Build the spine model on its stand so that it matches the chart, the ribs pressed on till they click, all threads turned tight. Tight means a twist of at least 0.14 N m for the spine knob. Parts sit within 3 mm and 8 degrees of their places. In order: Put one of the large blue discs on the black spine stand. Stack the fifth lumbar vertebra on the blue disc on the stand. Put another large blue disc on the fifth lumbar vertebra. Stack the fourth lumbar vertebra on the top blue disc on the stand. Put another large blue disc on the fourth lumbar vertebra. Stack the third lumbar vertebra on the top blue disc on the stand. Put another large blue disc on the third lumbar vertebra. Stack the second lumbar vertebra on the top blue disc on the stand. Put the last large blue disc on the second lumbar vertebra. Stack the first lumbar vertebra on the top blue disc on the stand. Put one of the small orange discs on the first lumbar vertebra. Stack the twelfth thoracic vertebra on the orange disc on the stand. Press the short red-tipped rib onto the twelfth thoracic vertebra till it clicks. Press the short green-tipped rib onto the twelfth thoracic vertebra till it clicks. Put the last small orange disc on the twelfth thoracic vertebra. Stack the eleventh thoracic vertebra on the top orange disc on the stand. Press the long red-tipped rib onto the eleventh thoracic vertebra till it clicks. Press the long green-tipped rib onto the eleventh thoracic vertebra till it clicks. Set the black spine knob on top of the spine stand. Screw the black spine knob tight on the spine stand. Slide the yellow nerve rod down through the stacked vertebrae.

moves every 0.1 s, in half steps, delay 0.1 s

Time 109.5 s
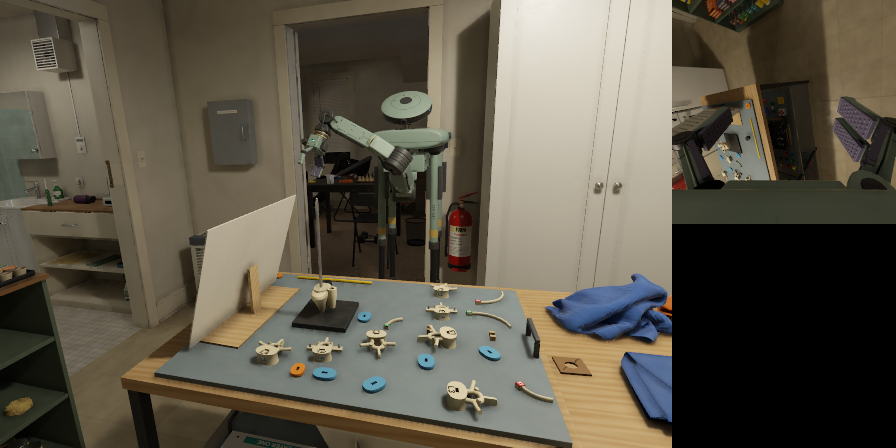C513 R471543662461585464541550576120e565536650

hold
hold
hold
hold
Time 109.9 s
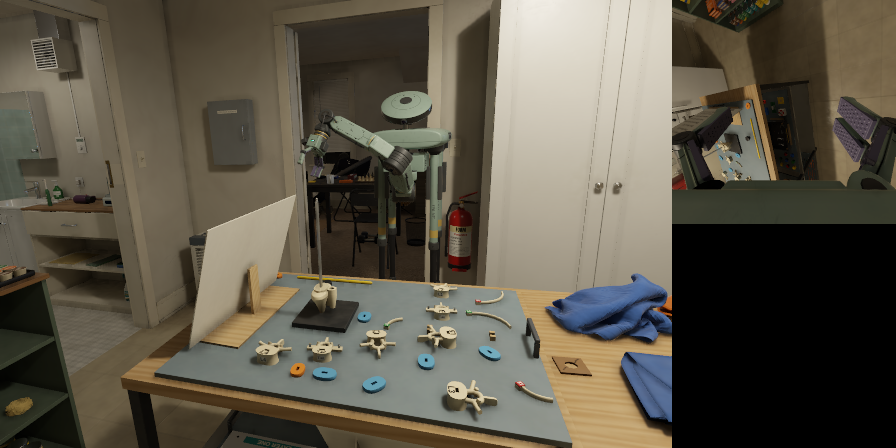C513 R471543662461585464541550576120e565536650

hold
hold
hold
B505500500
B516500500
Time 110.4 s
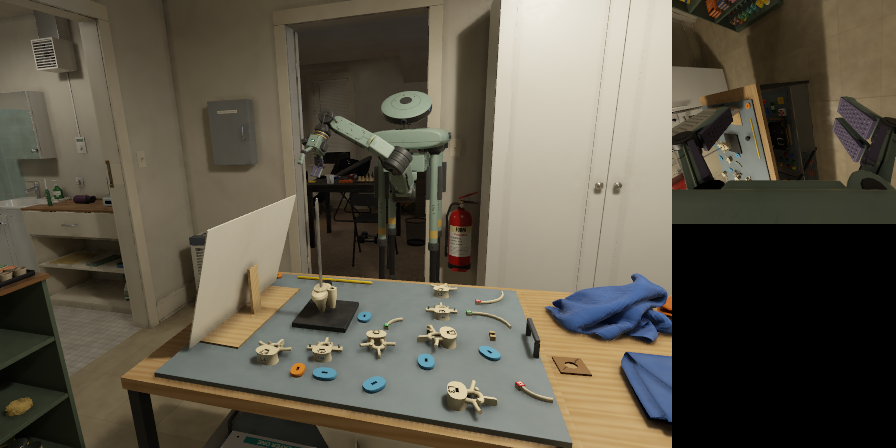C513 R471543662461585464541551576120e565536649

B533500500
B546500500
B553500501
B552500501
